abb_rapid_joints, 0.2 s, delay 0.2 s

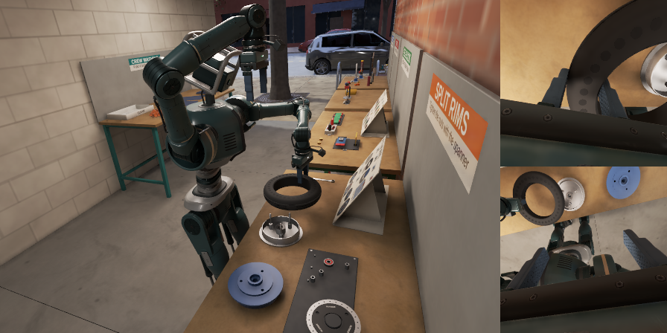R joints 166 33 -118 88 -30 112 -129, 303 -180 581, 0 0 -100, 0 -100 0, 110. L joints 88 39 -98 118 -97 84 -115, 379 126 141, 1 3 -100, -26 -97 -4, 43. Torso joints 486. Base. Camera 630 -1032 749, -36 83 -41, 93 37 -8
T_ROB_R: MoveAbsJ [166.0,33.4,-118.4,88.4,-30.2,112.2,-129.0], vmax, fine, tool0;
T_ROB_R: g_MoveTo 110.0;
T_ROB_L: MoveAbsJ [88.3,38.9,-98.3,118.1,-96.5,84.2,-115.2], vmax, fine, tool0;
T_ROB_L: g_MoveTo 43.3;
Set_torso [486.0];
Set_base [0.0,0.0,0.0];

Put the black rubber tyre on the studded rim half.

T_ROB_R: MoveAbsJ [166.1,33.4,-118.4,88.6,-30.1,112.1,-128.9], vmax, fine, tool0;
T_ROB_L: MoveAbsJ [86.9,22.0,-95.8,110.7,-95.3,84.5,-106.3], vmax, fine, tool0;
T_ROB_L: g_MoveTo 33.4;
Set_base [-0.3,0.0,0.0];
